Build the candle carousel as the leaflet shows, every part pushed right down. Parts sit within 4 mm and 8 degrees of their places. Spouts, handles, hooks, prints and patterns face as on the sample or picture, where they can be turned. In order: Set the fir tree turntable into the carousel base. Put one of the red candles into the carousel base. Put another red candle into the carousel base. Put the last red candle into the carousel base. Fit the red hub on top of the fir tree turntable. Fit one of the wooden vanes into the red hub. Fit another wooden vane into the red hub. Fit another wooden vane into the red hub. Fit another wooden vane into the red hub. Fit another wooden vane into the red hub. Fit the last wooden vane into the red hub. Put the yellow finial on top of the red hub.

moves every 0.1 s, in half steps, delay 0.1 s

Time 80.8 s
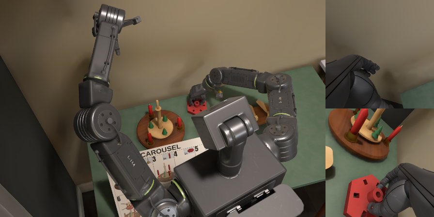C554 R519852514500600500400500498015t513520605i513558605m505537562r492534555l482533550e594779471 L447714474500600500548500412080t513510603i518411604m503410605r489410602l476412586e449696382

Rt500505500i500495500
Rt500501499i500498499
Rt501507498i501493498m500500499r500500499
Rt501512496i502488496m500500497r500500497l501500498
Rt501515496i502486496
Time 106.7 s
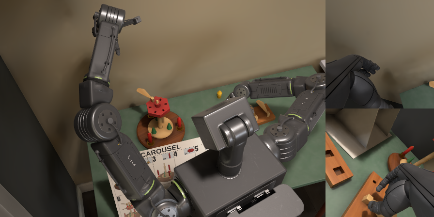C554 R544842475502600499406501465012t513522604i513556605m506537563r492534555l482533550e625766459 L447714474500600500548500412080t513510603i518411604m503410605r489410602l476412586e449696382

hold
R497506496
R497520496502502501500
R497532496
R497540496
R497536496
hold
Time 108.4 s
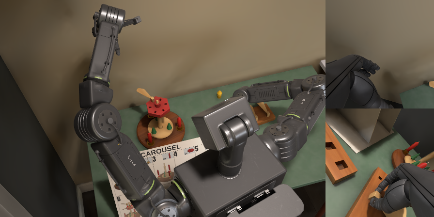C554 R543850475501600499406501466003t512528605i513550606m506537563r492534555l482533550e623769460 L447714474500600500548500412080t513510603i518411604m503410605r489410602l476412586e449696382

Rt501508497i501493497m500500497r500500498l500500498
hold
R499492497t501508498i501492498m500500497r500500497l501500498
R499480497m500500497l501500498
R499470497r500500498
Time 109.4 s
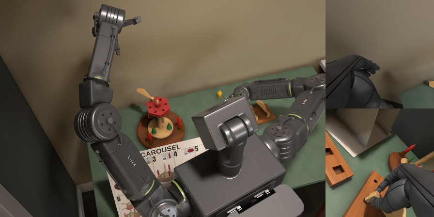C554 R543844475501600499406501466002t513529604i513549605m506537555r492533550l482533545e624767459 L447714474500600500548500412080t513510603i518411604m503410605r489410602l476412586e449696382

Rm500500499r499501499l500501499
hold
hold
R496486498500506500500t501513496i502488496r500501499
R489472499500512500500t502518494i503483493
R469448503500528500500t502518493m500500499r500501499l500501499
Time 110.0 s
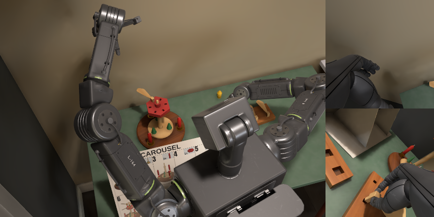C554 R543843475501600499406501467001t513529604i513549606m506537554r491535548l482534544e625766459 L447714474500600500548500412080t513510603i518411604m503410605r489410602l476412586e449696382

R444428506500544500500t502518493i503482492r500501499
R420412509500564500500m500501499
R403406511502578501500r500501499
R393404512502586501500e448476540
R390408513501592503500i493487494e431484547
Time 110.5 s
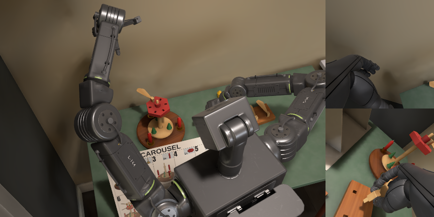C554 R531829477502600499400502502000t507534603i524545605m506538553r492536547l482535543e621763462 L447714474500600500548500412080t513510603i518411604m503410605r489410602l476412586e449696382

R390410513503594504500e409486553
R392412514503596504500
R391414516504596505500t509514495i500482492
R390416513503594504500e353472552
R389420512503594504500e336444545 Le502500505
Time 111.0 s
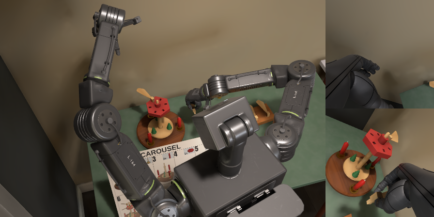C554 R510812480501600499420502560000t506531603i513548605m506538553r492536547l482535543e601760473 L447714474500600500548500412080t513510603i518411604m503410605r489410602l476412586e449696382

R390424513502592501500e324416529
R396436511503586499500t506517494e326392510
R407450511503576499500e339384489
R433472506504560500500t504518494e376406480
R459490505504542500500e413438480
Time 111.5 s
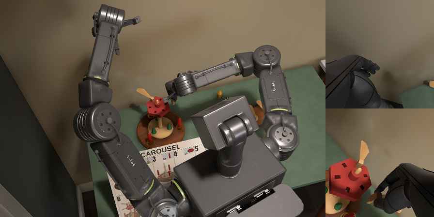C554 R489800483500600499465501594000t506530604i513548605m506538553r492536547l482535543e569741475 L447714474500600500548500412080t513510603i518411604m503410605r489410602l476412586e449695382

R480500503e450470486
R492502502502512501500
hold
hold
hold
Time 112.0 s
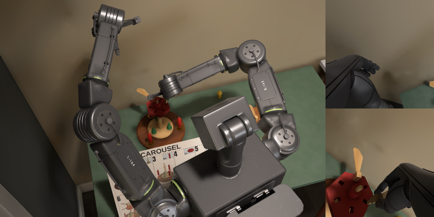C554 R485799483500600500479500598000t502531603i514546605m506538553r492536547l482535543e563737474 L447714474500600500548500412080t513510603i518411604m503410605r489410602l476412586e449695382

Rt507517494i503485493
hold
hold
R504500497
hold
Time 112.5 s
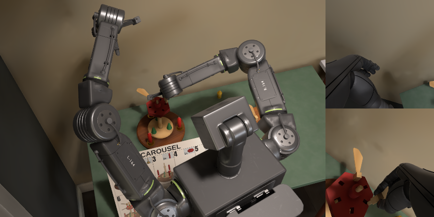C554 R485799483500600500479500598000t500532602i514545604m506538553r492536547l482535543e563737474 L447714474500600500548500412080t513510603i518411604m503410605r489410602l476412586e449695382

R504500497
Rt514516495
hold
hold
R501498498500506500500e493490496
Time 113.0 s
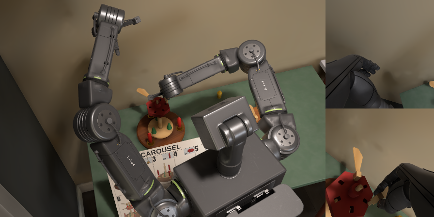C554 R485800483500600500479500598000t500532602i515545604m506538553r492536547l482535543e563737474 L447714474500600500548500412080t513510603i518411604m503410605r489410602l476412586e449695382

R501500498502516501500e478480490
R500500500504534502500e460454478
R500502500505552503500e435440464
R498500499506570501500e411426447
R500500500508584502500e394426431
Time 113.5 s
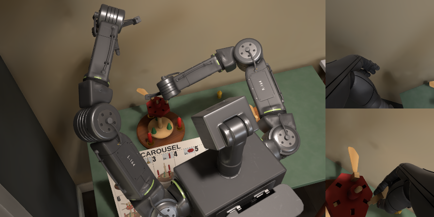C554 R485800484499600502498498600000t501532602i515545604m506538553r492536547l482535543e555729469 L447714474500600500548500412080t513510603i518411604m503410605r489410602l476412586e449695382

R500500500511592501500e384434416
R499500502512594500500e383452411
R499500502512588500500e388468409
R499498502510580499500e400486416
R498498499508562498500e422496430
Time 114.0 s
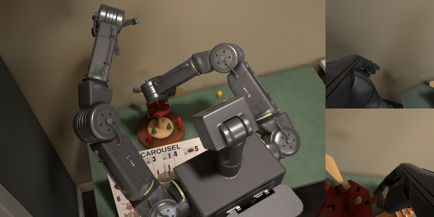C554 R485801484502600508555493583000t501532602i515545604m506538553r492536547l482535543e534719453 L447714474500600500548500412080t513510603i518411604m503410605r489410602l476412586e449695382

R498498499505544498500e443506450
hold
hold
R503498499
hold
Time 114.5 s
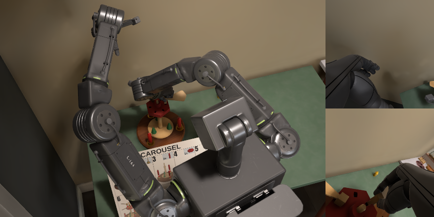C554 R485801485505599510573490567000t501532602i515545604m506538553r492536547l482535543e527719446 L447714474500600500548500412080t513510603i518411604m503410605r489410602l476412586e449695382

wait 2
R503502499
R503504499500496500500
R503506499
R503506499498494499500
R503508499e503512511
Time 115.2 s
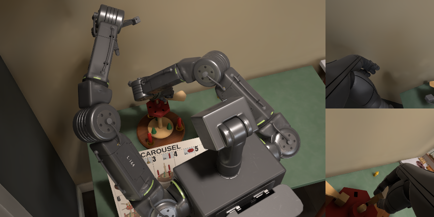C554 R485802485505599510572490568000t501532602i515545604m506538553r492536547l482535543e527719446 L447714474500600500548500412080t513510603i518411604m503410605r489410602l476412586e449696382

R503510499
R503512499
R503514499
R503514499
R503512499
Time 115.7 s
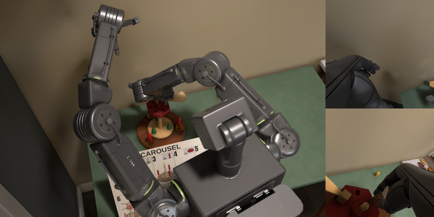C554 R485804485505599509571490569000t501532602i515545604m506538553r492536547l482535543e527721448 L447714474500600500548500412080t513510603i518411604m503410605r489410602l476412586e449696382

Rt512516495i502485494
R503506499
hold
Rt513517495i501485493
hold
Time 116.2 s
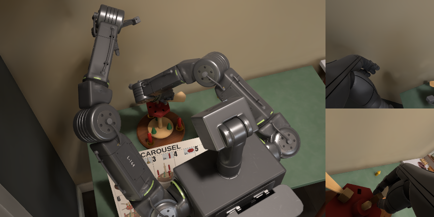C554 R485805485505599509571490569000t501532602i516544605m506538553r492536547l482535543e527722448 L447714474500600500548500412080t513510603i518411604m503410605r489410602l476412586e449696382

hold
hold
R504502497500492500500e508504511
R504502497499482502500e515500518
R504500497496466503500e534494530
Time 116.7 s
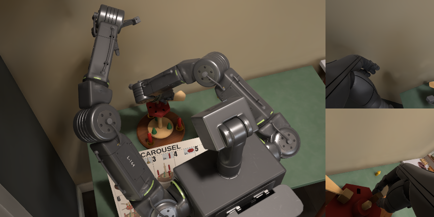C554 R485805485505599510570490571000t502534602i518544605m506538553r492536547l482535543e528722449 L447714474500600500548500412080t513510603i518411604m503410605r489410602l476412586e449696382

R505500498495448502500e552494542
R505500498492430502500e568494551
R505500498492416502500e579492552
R505500496490408501500t510511497i498489495m500499502r500500501l500500501e587496554
R505500496491406500500t509500500i497500498m499500505r500498505l500499502e596512562
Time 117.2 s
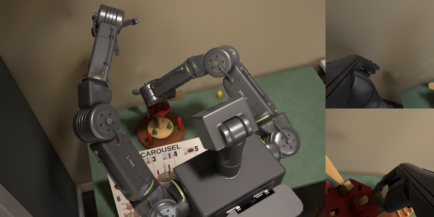C554 R485805485501600506537494593000t505532603i518546605m506538553r492536547l482535543e540720458 L447714474500600500548500412080t513510603i518411604m503410605r489410602l476412586e449696382

R505500496491412500500t508492501i497508500m499499508l501498506e596524562
R504500497492420498500t507493501i498509500m500499507r500498506l500499504
R503498499494438499500t505493500i498508500
R504496497496456500500t502497500l500500501e547516523
Rt500499500i499501500r500500502l500500501
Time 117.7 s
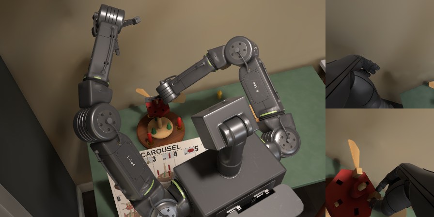C554 R486805484500600501485499599011t513523604i513556605m506536562r492533554l482534548e555722466 L447714474500600500548500412080t513510603i518411604m503410605r489410602l476412586e449695382

R502498496500488500500i500499500
Rl500500501
Rl501499501
hold
hold
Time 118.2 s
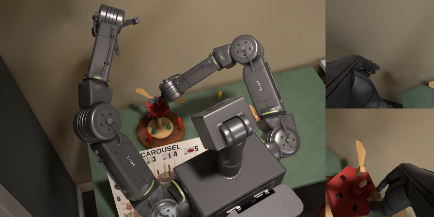C554 R486805484500600500477500597011t513522605i513556605m506536562r492533556l482533550e557723467 L447714474500600500548500412080t513510603i518411604m503410605r489410602l476412586e449696382

R499498497499502502500
Rt500503500i500498500
Rt500505500i500496500
R499498497t499505500
Rt499505500i500496500
Rt500505500i501496500
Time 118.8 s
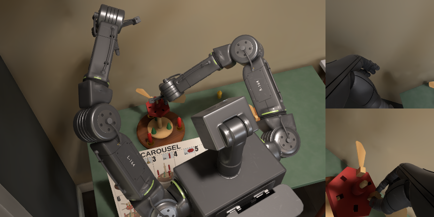C554 R485805484499600500478500597004t512527605i513552605m506536562r492533556l482533550e557723467 L447714474500600500548500412080t513510603i518411604m503410605r489410602l476412586e449696382

Rt500505500i500496500
Rt500502499i500499499
Rt501508497i501493497m500500499r500500499
Rt502514494i503486494m500500497r500500497l500500498
Rt502518493i503483493
Rm500500497
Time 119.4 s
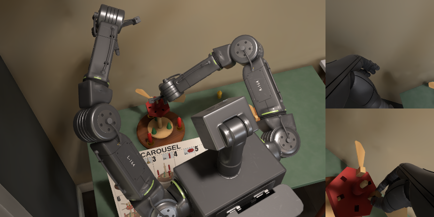C554 R485805484499600500478500597000t513530604i514550605m506537560r492533554l482533549e557724467 L447714474500600500548500412080t513510603i518411604m503410605r489410602l476412586e449696382

Rt502516494m500500497r500500498l501500498
Ri503484494r500500498
Rm500500497r500500498l501500498
hold
Rm500500497r500500498l500500498
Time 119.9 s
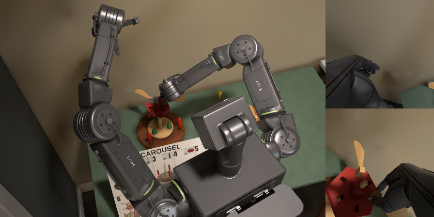C554 R485805484499600500478500597000t512530604i514549605m506537556r492533551l483533546e557723467 L447714474500600500548500412080t513510603i518411604m503410605r489410602l476412586e449696382

hold
Rt503520491i503481491m500501498r500501498
R504500497t505530484i505472484l500501499
R506504497t505532483i506470483
R506508497503500499500r499501499
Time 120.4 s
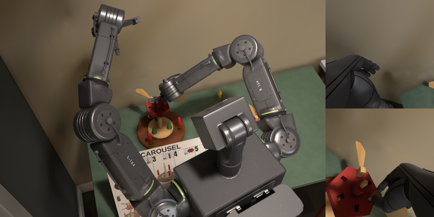C554 R485805484499600500478500597000t513531604i513549605m506538553r492534549l482534544e557724467 L447714474500600500548500412080t513510603i518411604m503410605r489410602l476412586e449696382

R505514498l500501499
R503516499i506470482r500501499
R501518498500500500500
hold
hold
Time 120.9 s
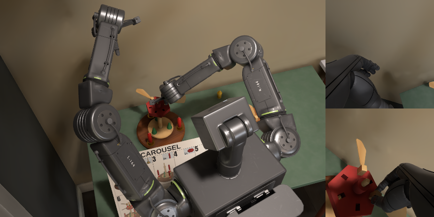C554 R486807484500600501478499597000t512531604i514549605m506538553r492535548l482535543e556725468 L447714474500600500548500412080t513510603i518411604m503410605r489410602l476412586e449696382

Rr499501499
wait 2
R503504499t504527486i505474486
R503500499t504524488i504476488
R502498501500496500500t504521490i504479490
R501500503500488500500t503520491i503480491
R500500504500476500500t503519492i503481492e525520516
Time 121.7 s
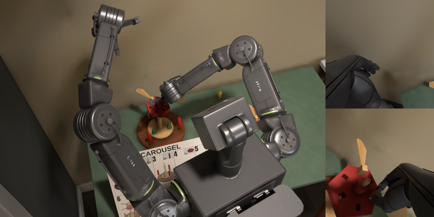C554 R486807484499600501476499597000t513531604i514549605m506538553r491536547l482535543e557725468 L447714474500600500548500412080t513510603i518411604m503410605r489410602l476412586e449696382

R498500508500462500500t503518492i503482492
R496500511500450500500t503518493i502482493
R494500515500440500500t503517493i503483493
R491500516500434500500
R490500518502432501500e548536520
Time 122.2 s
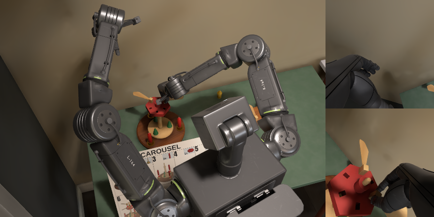C554 R484807486500600500446499584000t514531604i514550605m506538553r491536547l482535543e565728471 L447714474500600500548500412080t513510603i518411604m503410605r489410602l476412586e449695382

R489500517501430503500t501516494
R488502514499430502500
R484502512499430502500
R484502509500432500500
R482500508501432503500
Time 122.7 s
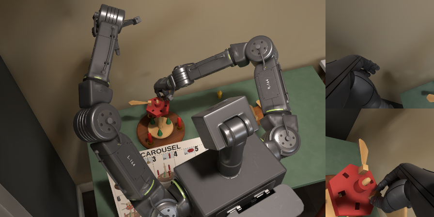C554 R482807489500600500414500551001t513530604i515549605m506538553r491536547l482535543e571733473 L447714474500600500548500412080t513510603i518411604m503410605r489410602l476412586e449695382

R480500507501432503500
R481500506501430503500
R480500503499430502500
R479500500499430502500
R480500498499430502500
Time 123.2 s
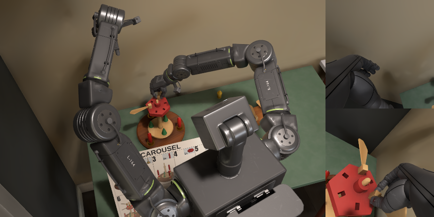C554 R478807491500600500400499507001t513530604i515549605m506538553r491536547l482535543e571743476 L447714474500600500548500412080t513510603i518411604m503410605r489410602l476412586e449695382

R480500496499430502500
R481500494499430502500
R480500491499430502500e442546493
R482502490499430502500
R483500489499436502500
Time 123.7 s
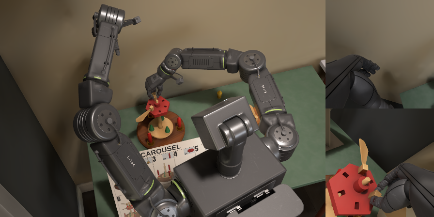C554 R474807490499600500408499461001t514530604i515549605m506538553r491536547l482535543e564754476 L447714474500600500548500412080t513510603i518411604m503410605r489410602l476412586e449695382

R484500487499442502500
R489500487499456502500e443512487
R492500489500468500500t501513496i501488496 Le500502504
Rt500504499i500496499
R500500496t500499500i500501500
